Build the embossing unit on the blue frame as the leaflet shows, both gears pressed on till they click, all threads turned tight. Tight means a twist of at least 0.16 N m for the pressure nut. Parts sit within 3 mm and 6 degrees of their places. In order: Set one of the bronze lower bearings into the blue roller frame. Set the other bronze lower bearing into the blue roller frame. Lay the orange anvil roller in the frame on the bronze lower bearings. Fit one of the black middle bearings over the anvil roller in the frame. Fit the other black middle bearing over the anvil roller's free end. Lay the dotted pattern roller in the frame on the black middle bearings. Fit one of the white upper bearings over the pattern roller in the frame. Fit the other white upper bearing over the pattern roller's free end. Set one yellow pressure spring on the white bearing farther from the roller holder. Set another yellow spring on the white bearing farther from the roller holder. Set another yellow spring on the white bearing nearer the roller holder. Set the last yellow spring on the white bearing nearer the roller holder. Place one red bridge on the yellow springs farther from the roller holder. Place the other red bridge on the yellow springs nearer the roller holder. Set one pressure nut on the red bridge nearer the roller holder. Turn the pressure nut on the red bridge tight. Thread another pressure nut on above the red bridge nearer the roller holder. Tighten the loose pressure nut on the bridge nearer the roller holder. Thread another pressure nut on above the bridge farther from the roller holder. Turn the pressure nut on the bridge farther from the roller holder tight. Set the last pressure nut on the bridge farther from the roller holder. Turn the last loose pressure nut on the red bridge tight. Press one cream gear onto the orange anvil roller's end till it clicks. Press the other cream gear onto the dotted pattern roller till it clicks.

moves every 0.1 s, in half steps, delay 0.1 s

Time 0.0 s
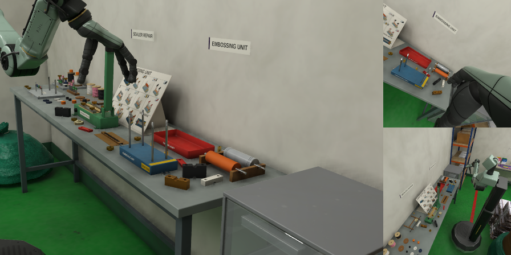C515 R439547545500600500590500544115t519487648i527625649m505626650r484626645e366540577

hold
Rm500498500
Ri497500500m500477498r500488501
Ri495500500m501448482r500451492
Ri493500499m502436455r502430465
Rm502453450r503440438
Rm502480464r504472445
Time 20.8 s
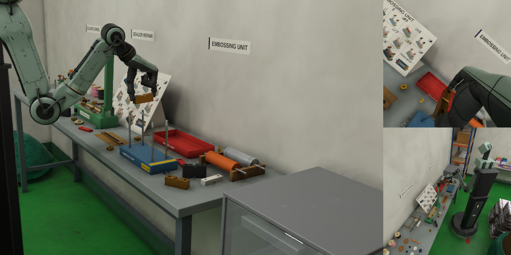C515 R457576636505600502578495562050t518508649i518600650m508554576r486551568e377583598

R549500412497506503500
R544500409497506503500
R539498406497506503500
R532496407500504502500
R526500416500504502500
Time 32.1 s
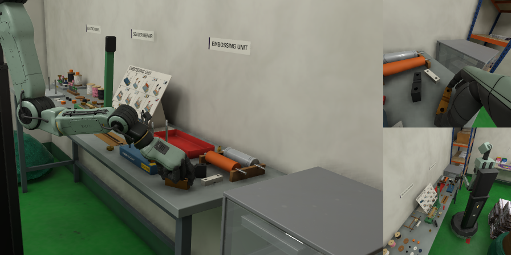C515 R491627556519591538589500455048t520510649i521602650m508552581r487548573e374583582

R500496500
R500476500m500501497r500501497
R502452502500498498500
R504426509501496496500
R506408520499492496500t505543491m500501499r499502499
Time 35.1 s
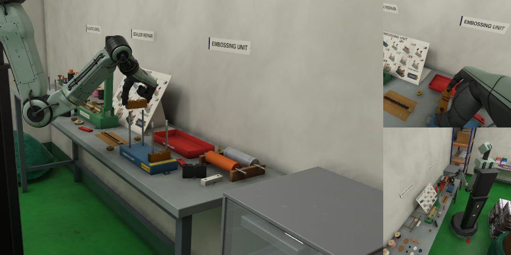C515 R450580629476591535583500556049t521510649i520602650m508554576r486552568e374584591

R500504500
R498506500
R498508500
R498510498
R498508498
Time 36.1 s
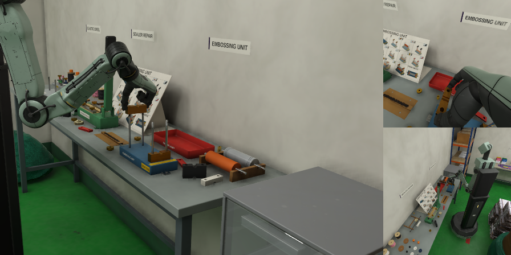C515 R450586629476591535583500556049t521510649i520602650m508554576r486552568e371585591

R498508500
R500508500
R500510500
R500508500
R500498500
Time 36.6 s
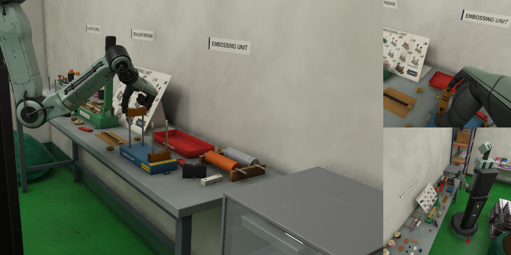C515 R450588629476591535583500556049t521510649i521602650m508554576r486552568e369585591

hold
hold
hold
hold
hold
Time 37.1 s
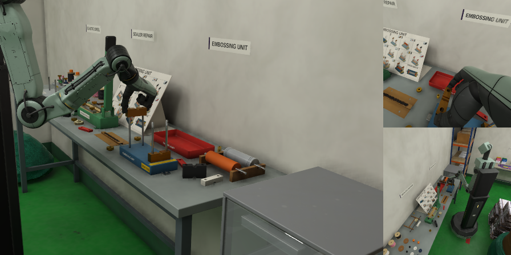C515 R450588629476591535583500556049t521510649i520602650m508554576r486552568e370585591

R497500503
hold
R496500501
R496500499
R498498498
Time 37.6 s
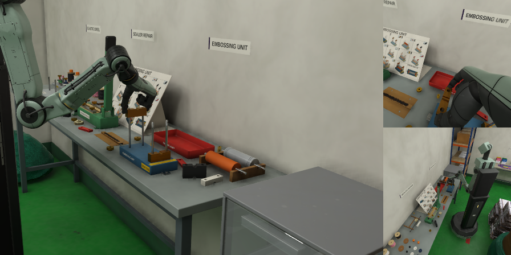C515 R450588629476591535583500556049t520510649i520602650m508554576r486552568e369585591

R499498496
R501498496
R502498498
R503498503
R501498504
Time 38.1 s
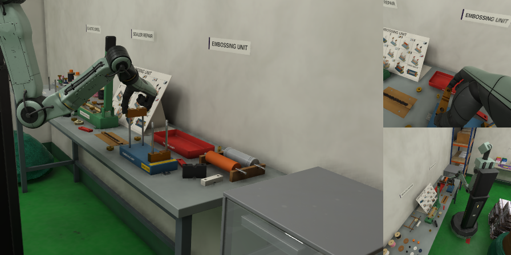C515 R450588629476591535583500556049t521510649i520602650m508554576r486552568e369585591

hold
R496498499
hold
hold
hold
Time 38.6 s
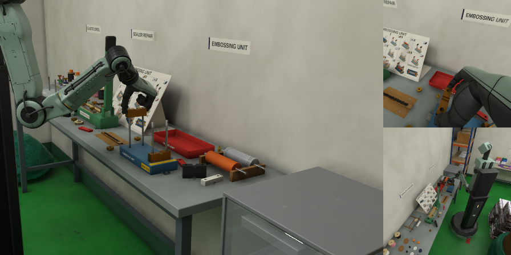C515 R450588629476591535583500556049t521510649i520602650m508554576r486552568e369585591

R500500500
R500504500
R500506500
R498504500
hold
hold
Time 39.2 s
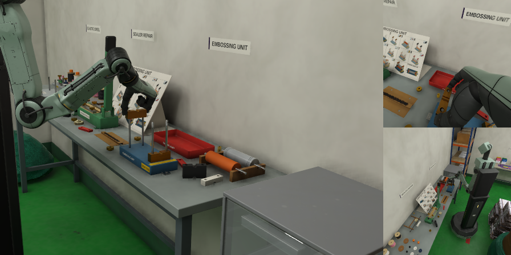C515 R450590629476591535583500556049t521510649i520602650m508554576r486552568e368585591

R500520500
R500542500
R500556502
R500564502
R500570500
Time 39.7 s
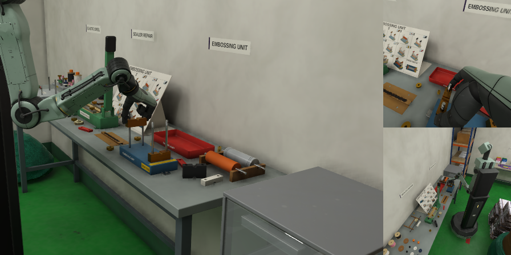C515 R450600629476591535583501556049t521510649i520602650m508554576r486552568e365586591

R500570500500502498500
R498562502
R498550500
R500534500
R500520502t503533495i502468495
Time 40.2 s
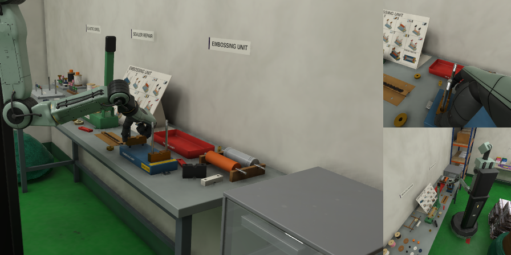C515 R450617629476591535583500556049t520510649i520602650m508554576r486552568e358586592

R500508502t501511500i501489500
Rt500499500i501500500
Ri501501500
hold
Rt501500500i500501500
Rt501498500i500502500
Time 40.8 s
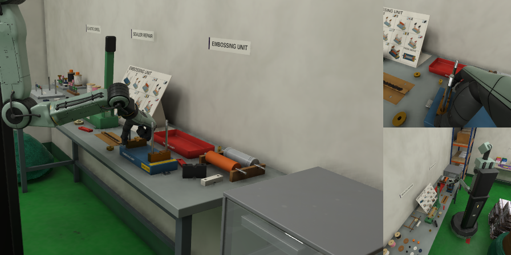C515 R450619630477591535583500556053t520508649i520605650m508554576r486552568e357586592

Rt501493499i500506500m500499504r500499503
Rt500490500i500510500m500500507r501498507
Rt499492500i499509500m500500507r501497508
Rt499496500m500500507r500498507
Rt499500500i499500500m500499506r500499505
Ri500498500m500499505
